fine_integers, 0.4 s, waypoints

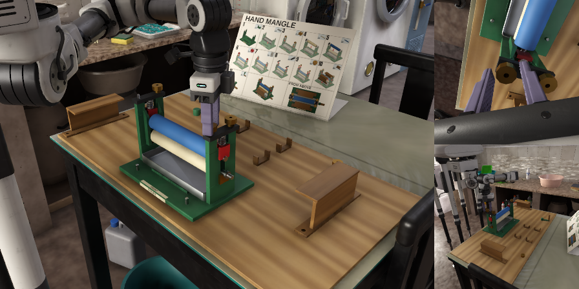R 522 -151 221, 1 0 -100, 85 52 1, 35. Base. Camera 5 -724 609, 59 64 -49, 73 -68 0
52189,-15134,22071,15333,27378,81,3517,0,0,0

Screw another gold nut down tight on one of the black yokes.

52217,-15070,21975,1756,31309,57,3517,2,4,2
